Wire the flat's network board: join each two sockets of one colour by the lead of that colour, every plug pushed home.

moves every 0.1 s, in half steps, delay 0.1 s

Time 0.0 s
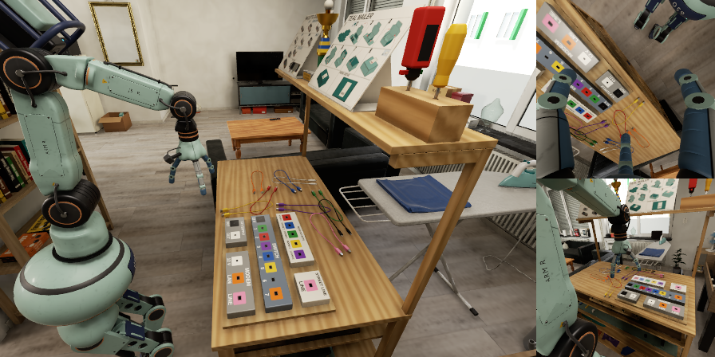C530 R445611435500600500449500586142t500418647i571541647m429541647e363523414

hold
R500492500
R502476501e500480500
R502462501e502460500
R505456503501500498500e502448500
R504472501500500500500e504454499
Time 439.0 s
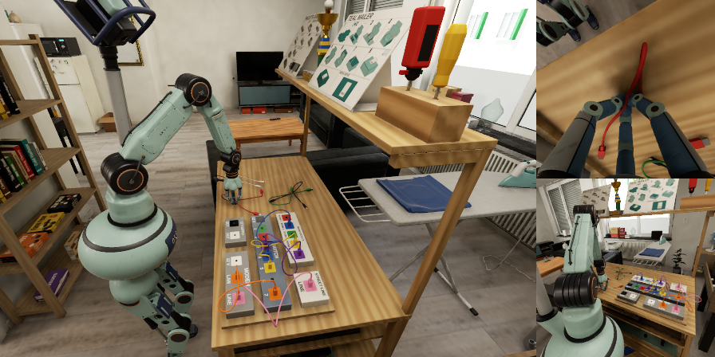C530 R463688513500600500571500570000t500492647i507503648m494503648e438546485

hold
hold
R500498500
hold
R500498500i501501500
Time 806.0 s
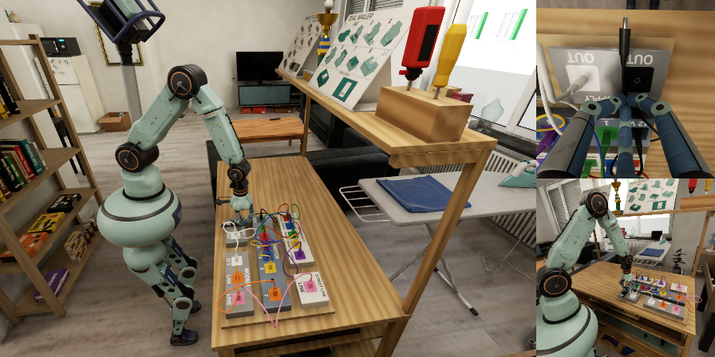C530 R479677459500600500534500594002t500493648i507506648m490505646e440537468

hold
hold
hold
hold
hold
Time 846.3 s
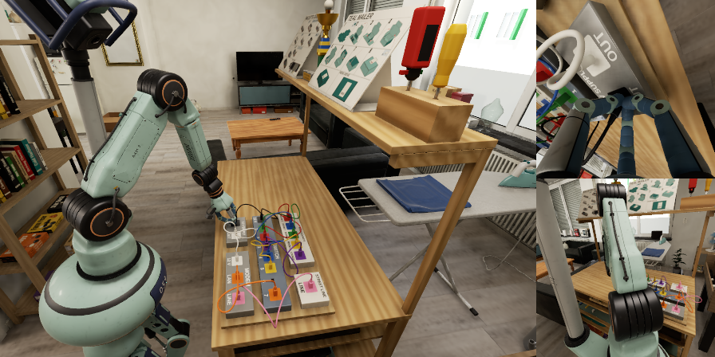C530 R468677462534594504444517581000t500490645i503500642m494507645e432536432

R504484499497498513500t500493501i512508504m492501501
R506484501498498517500t500490502i515510505m488503502
R509484502500500518500t500491501
R511486504499500521500m491502501
R511488504499498521500m497501501
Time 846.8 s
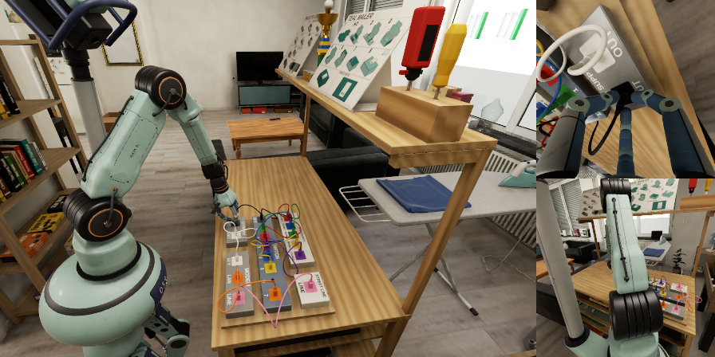C530 R470673462517598502441509580025t500480646i517510647m482510647e434534427

R510492506499498521500m499501500
R509494504498498519500m501500500
R509496504498498517500
R507496504499498515500
R505498503500500510500
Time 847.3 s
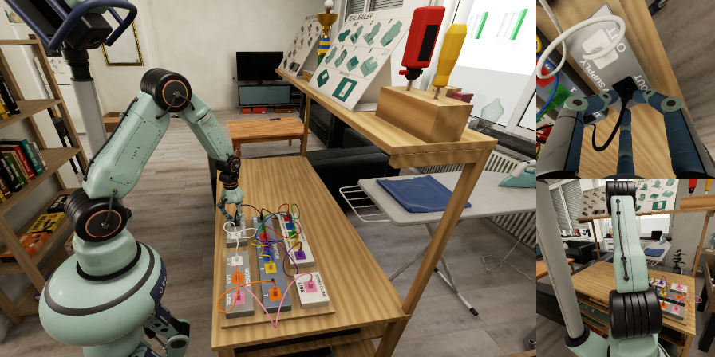C530 R472671463502600501439501579025t500479646i518510647m482510647e438536425

R502498501499500506500
hold
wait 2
R501500498t500501500i497498499m503498499
Rt500506498i491495496m509495496
R501500498t500504500i496497500m505498500
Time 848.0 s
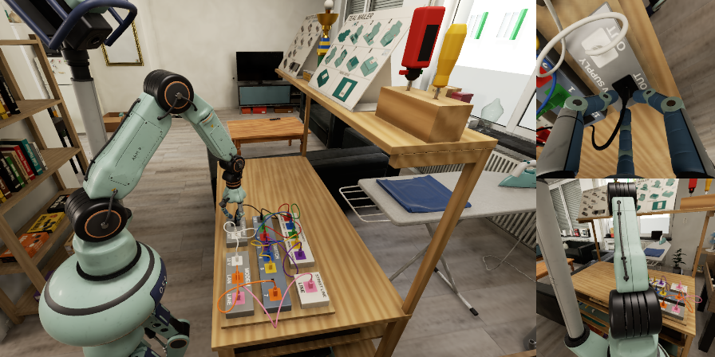C530 R472671463500600500439500579022t500480646i516510646m484509646e439536425

Rt500504501i498498501m503499501
Rt500502501i499499502m501499502
Rt500504500i497498500m503498500
Rt500505500i495498500m504497500
Rt500505500i499500500m504497500
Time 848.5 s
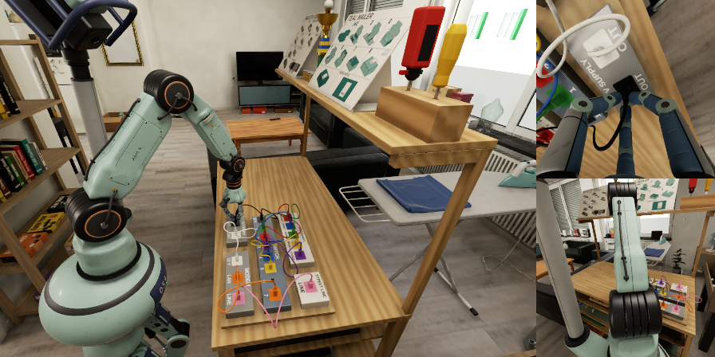C530 R472671463500600500439500579010t500487646i511506647m489506647e439536425

Rt500505500m504498500
R500502500t500499500m505497500
Rt500505497i492495496m506496496
Rt500511493i484490490m513492490
Rt500518490i477487485m519489485
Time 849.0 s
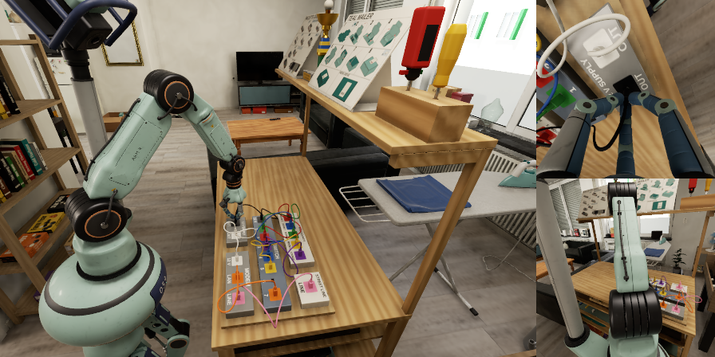C530 R472671463500600500439500579004t500489646i510506647m493504647e439536425

Rt500512494i484491491m514493491
R500500500
R498500499t500513493i483489489m515492490
R496500499t500514492i482488487m516491488
R496502499i481488487m517490488
